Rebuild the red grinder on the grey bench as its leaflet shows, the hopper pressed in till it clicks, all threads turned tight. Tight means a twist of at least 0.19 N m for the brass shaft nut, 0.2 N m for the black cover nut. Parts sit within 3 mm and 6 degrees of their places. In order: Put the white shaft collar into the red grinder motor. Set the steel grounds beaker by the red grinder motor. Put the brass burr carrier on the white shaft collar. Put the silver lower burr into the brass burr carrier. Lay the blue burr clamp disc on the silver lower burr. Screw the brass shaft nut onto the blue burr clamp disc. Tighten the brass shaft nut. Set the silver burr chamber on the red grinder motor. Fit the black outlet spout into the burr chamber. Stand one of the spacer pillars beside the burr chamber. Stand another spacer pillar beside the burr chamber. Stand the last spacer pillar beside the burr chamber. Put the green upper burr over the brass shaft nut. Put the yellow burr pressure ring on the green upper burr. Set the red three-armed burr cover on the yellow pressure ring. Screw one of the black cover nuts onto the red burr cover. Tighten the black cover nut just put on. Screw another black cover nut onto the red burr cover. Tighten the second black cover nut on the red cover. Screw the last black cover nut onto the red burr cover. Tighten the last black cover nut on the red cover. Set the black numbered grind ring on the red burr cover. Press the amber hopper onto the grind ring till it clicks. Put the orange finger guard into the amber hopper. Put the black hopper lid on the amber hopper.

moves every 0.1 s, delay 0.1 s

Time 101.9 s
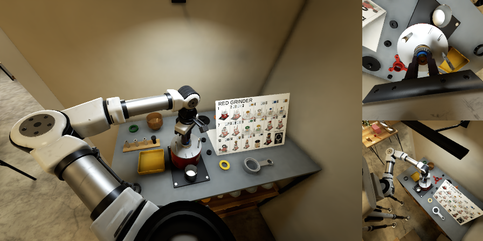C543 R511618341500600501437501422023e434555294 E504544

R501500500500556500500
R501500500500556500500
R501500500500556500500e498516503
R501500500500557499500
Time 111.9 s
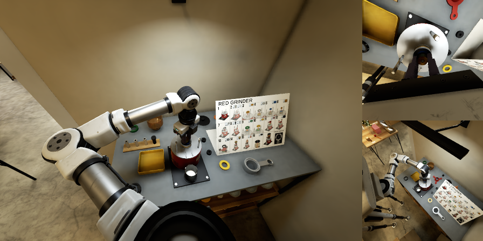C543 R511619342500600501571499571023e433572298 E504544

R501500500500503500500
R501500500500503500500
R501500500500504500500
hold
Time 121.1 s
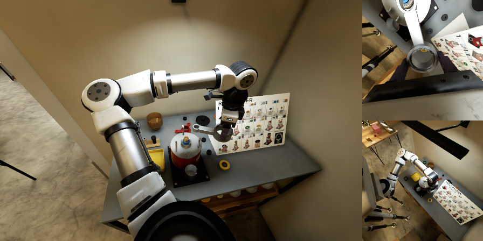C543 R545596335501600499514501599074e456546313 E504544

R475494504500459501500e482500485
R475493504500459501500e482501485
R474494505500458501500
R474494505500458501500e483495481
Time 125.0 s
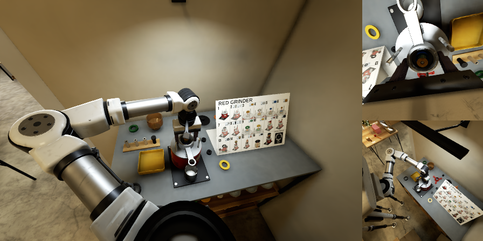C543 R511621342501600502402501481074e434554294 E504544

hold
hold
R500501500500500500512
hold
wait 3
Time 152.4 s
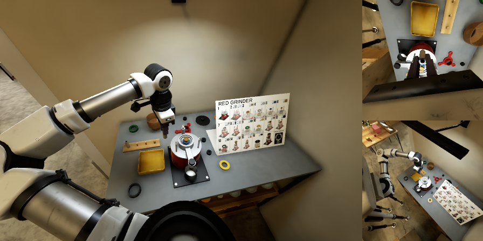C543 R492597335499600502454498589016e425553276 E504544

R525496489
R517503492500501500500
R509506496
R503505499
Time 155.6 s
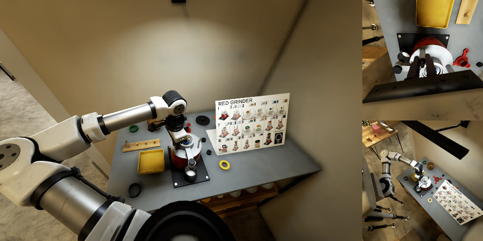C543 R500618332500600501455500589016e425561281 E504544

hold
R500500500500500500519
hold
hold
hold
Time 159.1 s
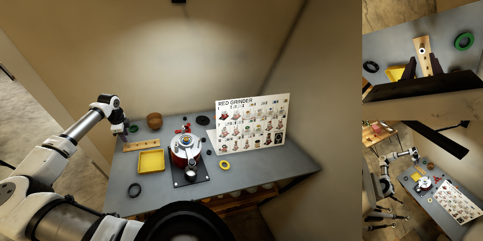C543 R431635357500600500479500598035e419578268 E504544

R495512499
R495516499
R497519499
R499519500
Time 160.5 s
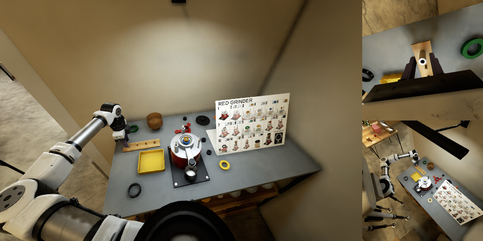C543 R429646357500600499479501598035e419583268 E504544

hold
hold
hold
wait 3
R500493500
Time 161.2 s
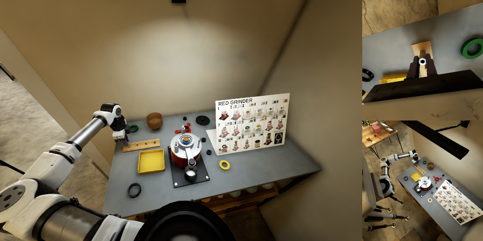C543 R429646357500600499479501598017e419583268 E504544

R500484500
R502470500e498489500
R508461499
R526460495
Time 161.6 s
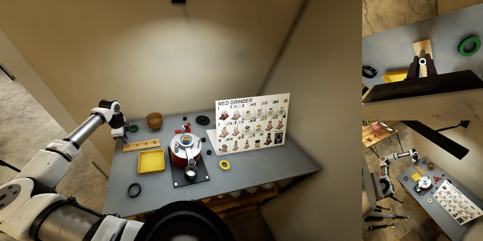C543 R429636357500600500479500598017e419578268 E504544

R545465490
R556470488
R559473488500500499500
R560474488
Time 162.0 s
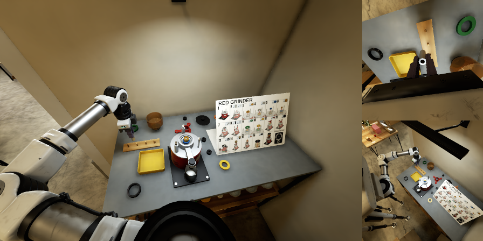C543 R448622353499600500479500598017e419570269 E504544

R560474487
R561474487
R562474488
R561474488
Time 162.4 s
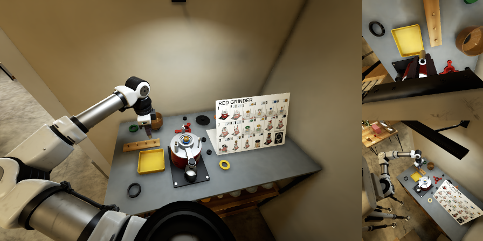C543 R471612348500600500480500598017e421565273 E504544

R559474488
R556476488
R553479489500500500500
R552481490
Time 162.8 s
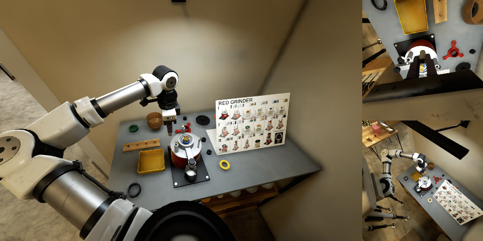C543 R498600342500600500480500598017e430554288 E504544

R550483490
R545488491
R538494492
R528501494
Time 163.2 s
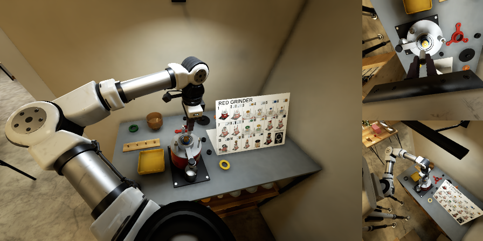C543 R518594338499600500480500598017e440547298 E504544

R518506496
R509507498
R503505500
R500503500
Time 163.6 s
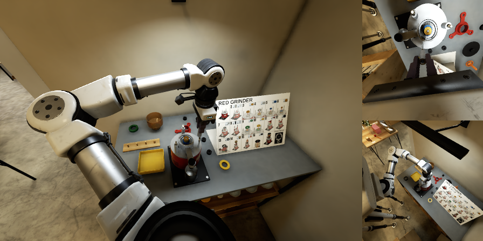C543 R525596337500600500480500598017e443546301 E504544

R500501500
hold
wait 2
R500501500
R501503500
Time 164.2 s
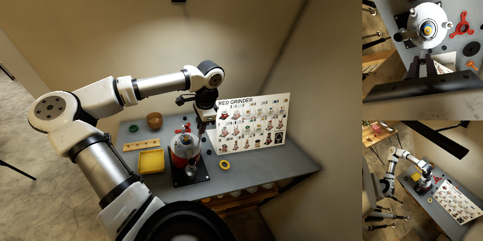C543 R525597337500600500480500598017e442547301 E504544

R501504500
R501504500499500500500
R501504499
R501505499
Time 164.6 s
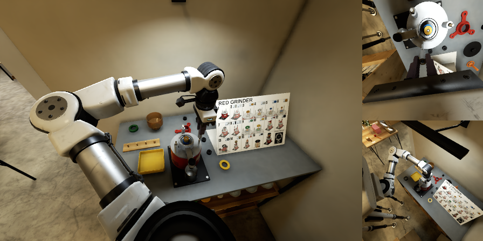C543 R525598337500600499480500598017e443547302 E504544

R500505500
R500505500
R500504500
hold
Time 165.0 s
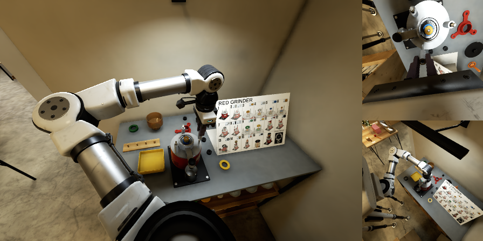C543 R525600337500600499480501598017e443548302 E504544

hold
hold
R500504500
R500509500
R500516500
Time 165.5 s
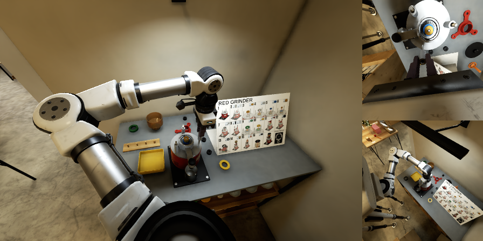C543 R525602337500600499480501598017e442549303 E504544

R500522500
R500525500
R500525499
R500521499
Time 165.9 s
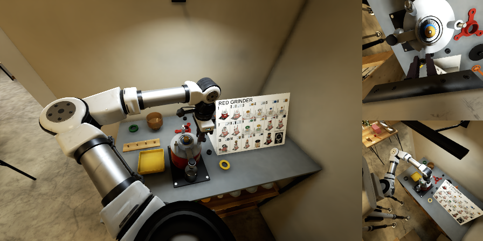C543 R525612337500600499480501598017e442553304 E504544

R500516500
R500510500
R500506500
hold
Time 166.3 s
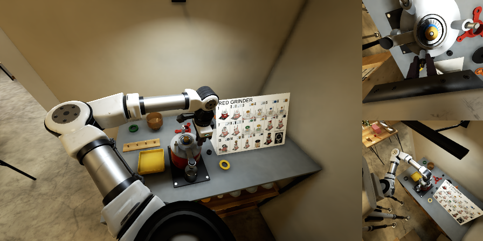C543 R525617337500600500480500598017e441555304 E504544

hold
R500501500500500500540
R500501500500500500540
R500501500500500500540
R500501500500500500540
R500501500500500500540
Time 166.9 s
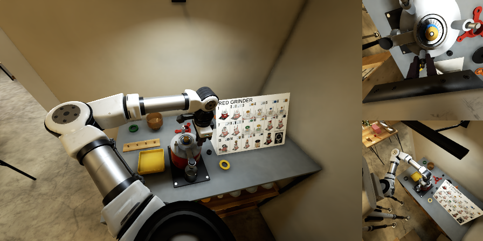C543 R525617337500600500480500598031e441555304 E504544

R500500500500500500540
R500499500500500500532
hold
hold
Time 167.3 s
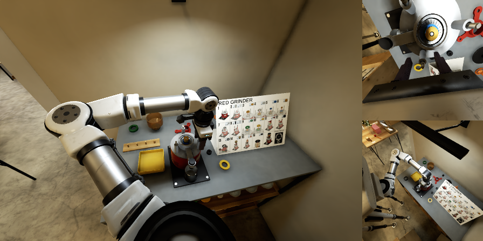C543 R525617337500600500480500598061e441555304 E504544

hold
R500499500
R500494500
R499485500
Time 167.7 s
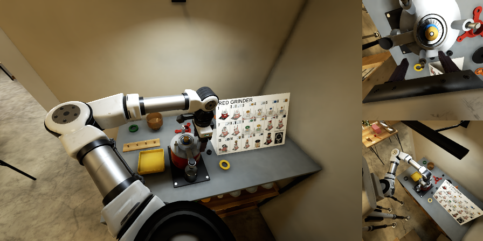C543 R525616337500600500480500598077e441555304 E504544

R495472503500501500500e498492495
R487463508500502500500e495491491
R471468517500504500500
R456479526500507500500
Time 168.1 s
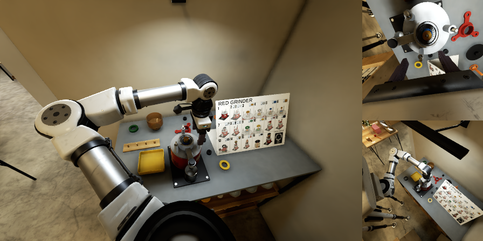C543 R522605339500600500482500598077e440553302 E504544

R448493531500508500500
R445505532500508500500
R445513531500509500500
R444516532500509501500
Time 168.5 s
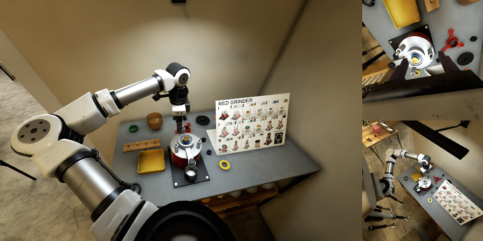C543 R499603352500600500493500600077e433556294 E504544

R444518532500509501500
R443519533500509501500
R443520533501509500500
R442520533501508500500
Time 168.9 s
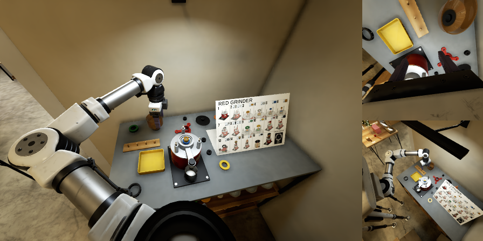C543 R473611367501600499508501600077e428565290 E504544

R442520533501508501500
R443520533501509501500
R445523533501509501500
R447527531501508501500
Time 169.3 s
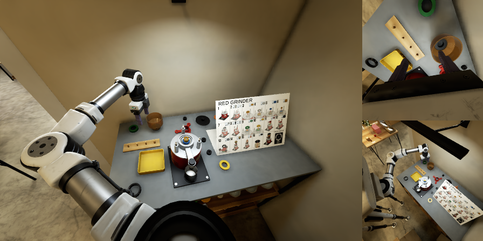C543 R449620381501600500521500598077e430570293 E504544

R453530527500507501500
R461532523501506501500
R471535518501505501500
R479536513501504501500
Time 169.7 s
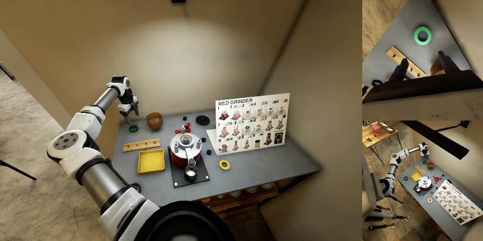C543 R432633390501600499529500596077e434577300 E504544

R488531509
R495524505
R498515502
R500508501
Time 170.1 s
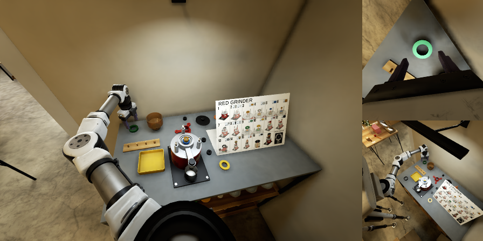C543 R428644392500600500531500595077e436582302 E504544

hold
hold
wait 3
R499504500
R498510501
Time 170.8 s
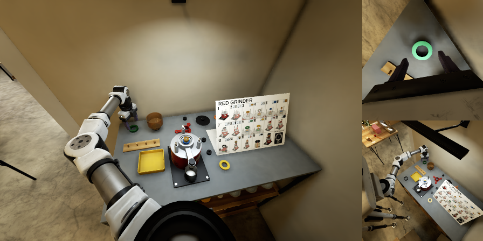C543 R428645392500600500531500595077e436582302 E504544

R497518501
R497522501
R498519500
R499513500
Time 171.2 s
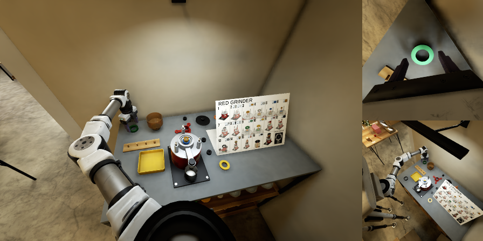C543 R427652393500600500531500595077e437586303 E504544

R500506500
hold
R500500500
hold
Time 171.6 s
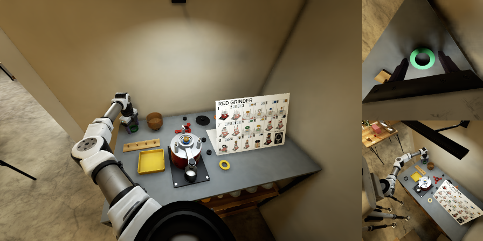C543 R427655393500600500531500595077e437587303 E504544

R500500500500501500471
hold
hold
hold
hold
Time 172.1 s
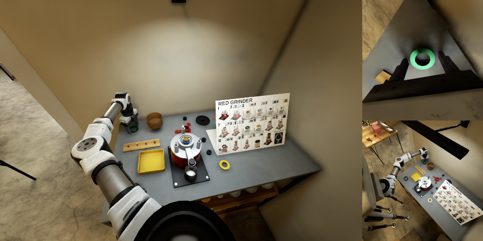C543 R427655393500600500532500595070e437587303 E504544

hold
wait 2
R500494500
R500486500
R502473499
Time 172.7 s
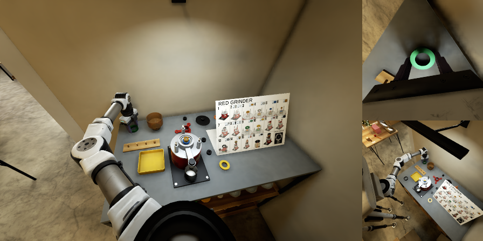C543 R427653392500600500532500595059e437586303 E504544

R507461497
R516452491
R524449485
R533452480
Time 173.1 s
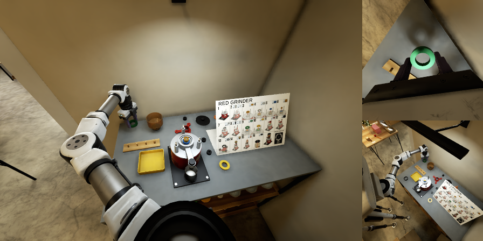C543 R432636390500600500532500595059e433576298 E504544

R540458476e489481482
R545464472e490487483
R548469470e492488485
R551473469e494487487
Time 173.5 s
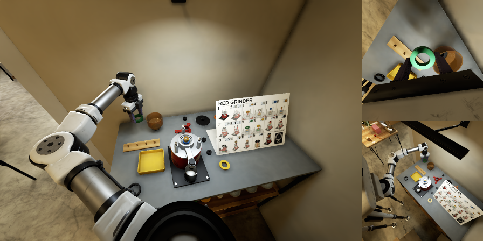C543 R449619379499600501532499595059e429569291 E504544

R552477469e496486489
R552478469e498488493
R552478469499499499500e501488498
R552478469
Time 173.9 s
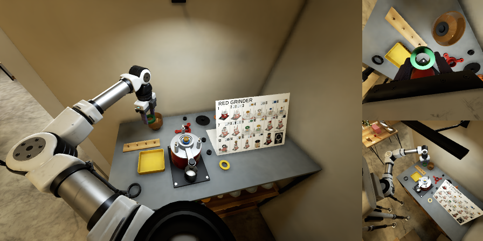C543 R470609366499600501532499595059e428564288 E504544

R551479469
R551482470
R550486471
R546492473
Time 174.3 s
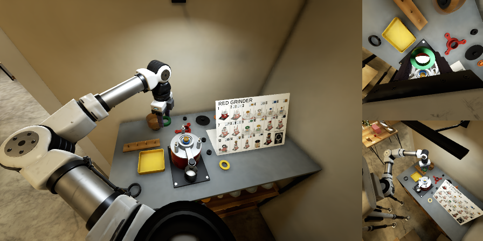C543 R491601354499600501531500595059e430558290 E504544

R540498475
R533506480500500499500
R527514484
R518522489
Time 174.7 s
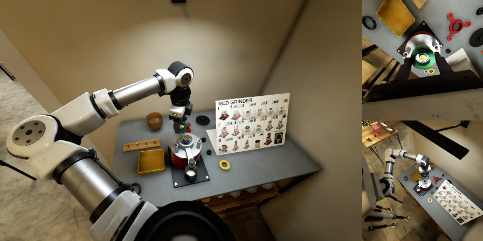C543 R507602344500600501531499595059e433556294 E504544

R511526493
R505524497
R502518499
R501511500
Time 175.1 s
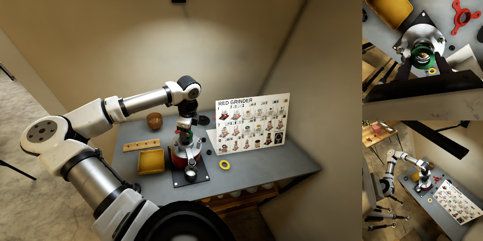C543 R511611341500600501531499595059e433560296 E504544

R500506500
hold
hold
hold
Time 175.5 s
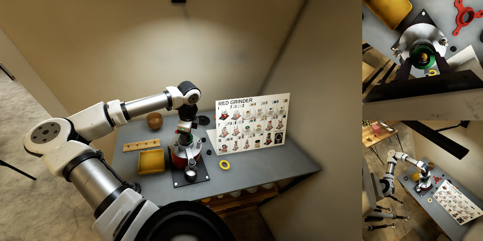C543 R511614341500600501531499595059e433561296 E504544

hold
R500500500
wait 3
R500501500
R500503500
R500505500
R500505500
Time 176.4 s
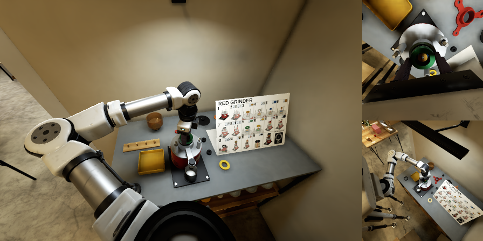C543 R511615342500600501531499595059e433562296 E504544

R500505500
R500506500
R500505500
hold
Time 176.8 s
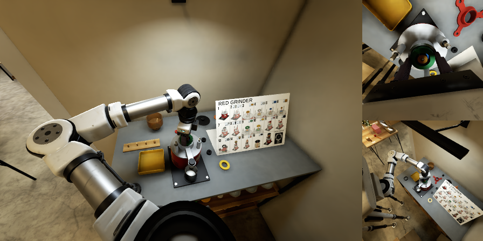C543 R511618342500600501531499595059e433563296 E504544

hold
R500501500500500501513
hold
hold
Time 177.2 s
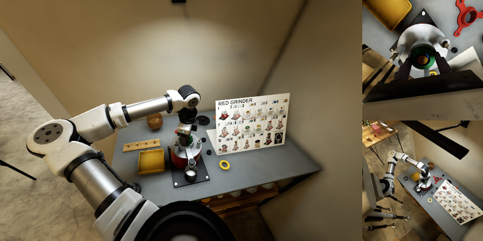C543 R511618342499600501531499595059e433563296 E504544

hold
hold
hold
R500498500
R500491500
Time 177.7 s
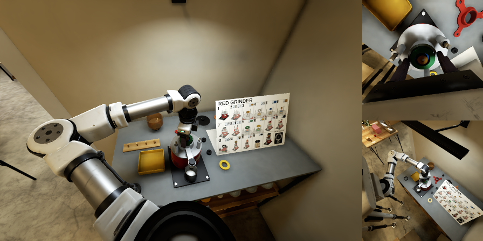C543 R511618342499600501531499595072e433562296 E504544

R509487498
R524488494
R537495491
R544504489
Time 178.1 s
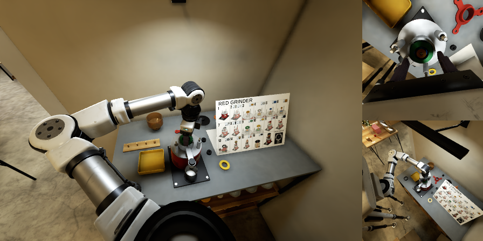C543 R518613340499600501531499595072e438559302 E504544

R546511488
R546514488
R548519488
R552525487
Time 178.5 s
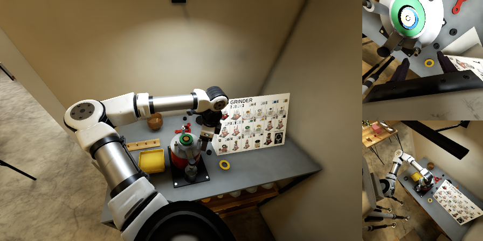C543 R535617336499600501531500595072e448558312 E504544

R550531488
R543534489
R533536491
R523538494
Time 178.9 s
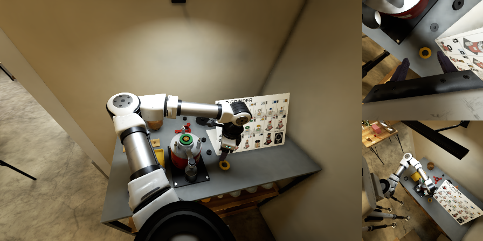C543 R557631330499600500531500595072e469564327 E504544

R515534496
R508527498499501499500
R503517499
R500510500
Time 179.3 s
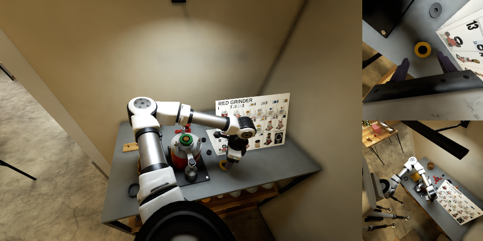C543 R563643329500600500531500595072e474569330 E504544

R500504500
hold
hold
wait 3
R498504501501500500497
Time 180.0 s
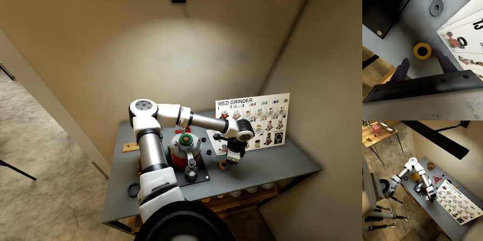C543 R563646329500600500532500595072e474571330 E504544

R497509501
R497516501
R498520501
R498518501
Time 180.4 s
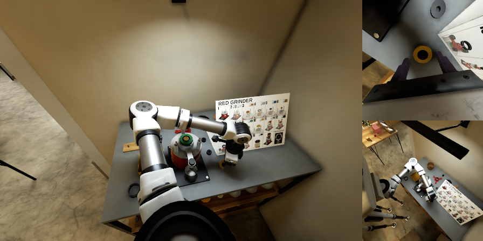C543 R562651329500600500532500595069e473572330 E504544

R499512500
R500506500
hold
R500500500
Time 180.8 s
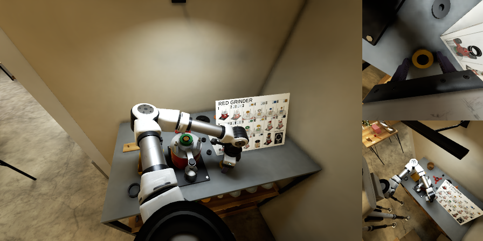C543 R561655329500600500532500595069e474575330 E504544

hold
R500500500500500500471
hold
hold
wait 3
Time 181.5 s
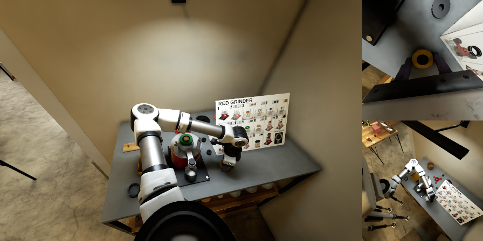C543 R561655329500600500532500595050e474575330 E504544

hold
hold
R500493500
R500485500
R499472500
